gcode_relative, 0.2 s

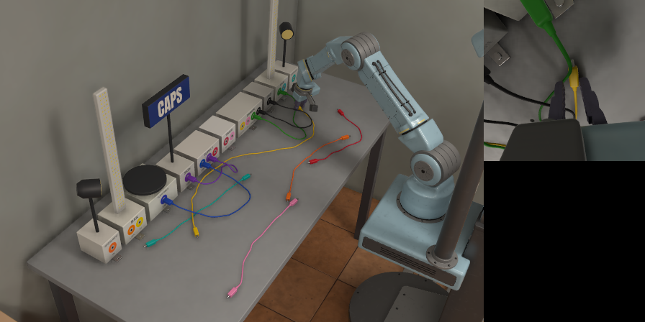R 646 -239 18, 22 -8 -97, -34 -94 0, 22. Base. Camera -167 1444 1286, 41 -65 -64, -84 -54 1

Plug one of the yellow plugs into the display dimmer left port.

G91 G1 X0.0 Y0.0 Z0.0 A0.0 B0.0 C0.0 S0.0
